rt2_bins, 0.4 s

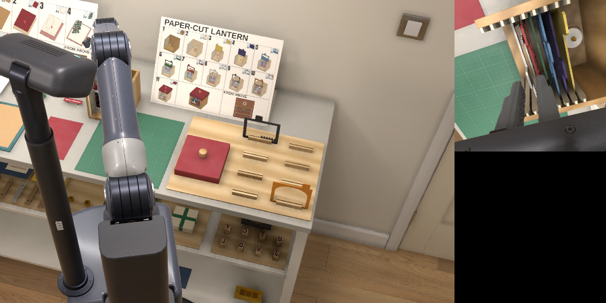R 652 26 148, -2 0 -100, 91 -41 -2, 16. Base. Camera -895 -8 1583, 64 -15 -75, -17 -98 5

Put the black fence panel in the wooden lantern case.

0 109 72 149 128 128 128 217 128 128 128
